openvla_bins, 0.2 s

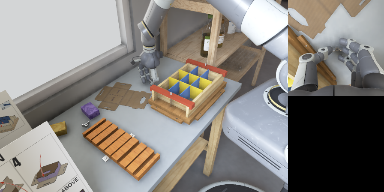R 34 -82 1133, 5 76 65, -37 -59 72, 30, tips 0 -23 173, 30 17 175, 0 31 179, -30 17 175. Camera 675, -6 -78 -62

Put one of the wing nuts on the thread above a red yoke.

127 119 121 128 128 128 25 128 123 131 128 129 129 128 130 129 128 128 128
